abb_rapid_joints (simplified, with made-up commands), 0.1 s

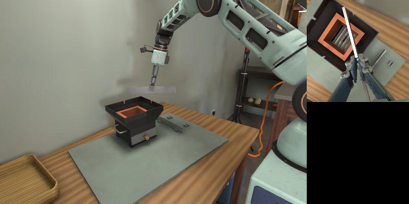R joints 2 47 -23 64 31 68 -75, 678 -104 268, 16 17 -97, 73 -68 0, 6. Torso joints 422. Camera 20 502 528, 68 -64 -36, -69 -73 -2
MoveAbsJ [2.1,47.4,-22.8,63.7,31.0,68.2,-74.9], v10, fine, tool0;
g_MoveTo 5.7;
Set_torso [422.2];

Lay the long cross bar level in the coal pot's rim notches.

MoveAbsJ [0.5,49.0,-22.3,60.8,31.2,70.7,-80.9], v200, fine, tool0;
g_MoveTo 0.2;
Set_torso [423.4];
